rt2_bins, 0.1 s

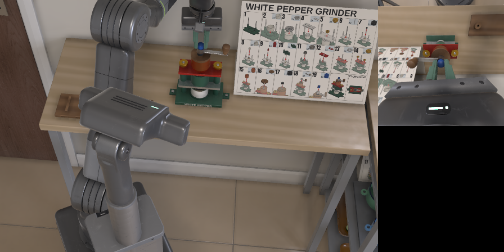R 396 -420 231, 0 0 -100, 42 91 0, 17. Base. Camera -630 86 1372, 54 -25 -80, -41 -91 1

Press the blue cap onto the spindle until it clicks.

0 128 128 128 128 128 128 184 128 128 128
